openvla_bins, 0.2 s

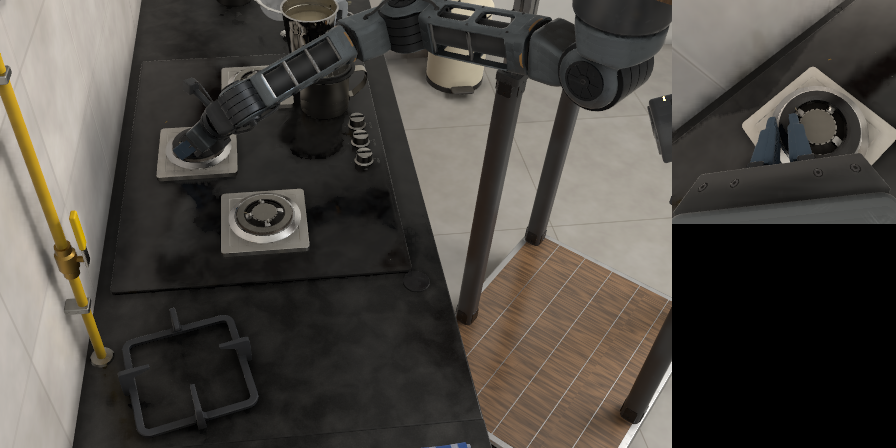R -314 -157 1591, -62 30 73, 45 -62 64, 17. Camera 1058, 0 -71 -70

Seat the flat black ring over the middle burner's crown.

128 128 128 128 128 128 85
